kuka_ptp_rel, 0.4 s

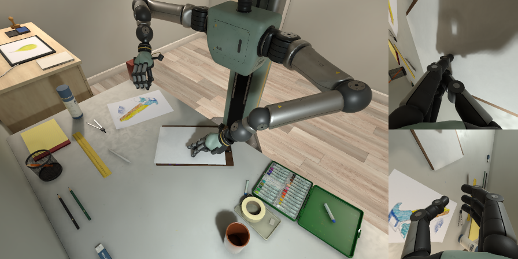R joints 98 68 -84 131 -55 -4 130, 531 -151 174, 50 51 -70, 71 22 67, 24, tips 0 -18 145, 23 24 146, 0 24 147, -23 24 147. L joints 94 67 -108 113 -38 8 73, 543 197 19, 29 -58 -77, -34 69 -64, 0, tips 0 -26 140, 23 -8 155, 0 -40 158, -23 -9 155. Torso joints 549. Camera 941 553 722, -49 -48 -73, -70 72 0

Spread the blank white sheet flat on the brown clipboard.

R: PTP_REL {A1 0.01, A2 0.02, A3 0.01, A4 0.06, A5 0.00, A6 -0.02, A7 0.03}
R: GRIP(24.4)
L: PTP_REL {A1 2.25, A2 1.70, A3 1.61, A4 1.20, A5 -3.09, A6 1.65, A7 0.94}
L: SET_index({index_x 0.0, index_y -1.7, index_z 1.2})
L: SET_ring({ring_x 0.0, ring_y -0.5, ring_z 1.0})
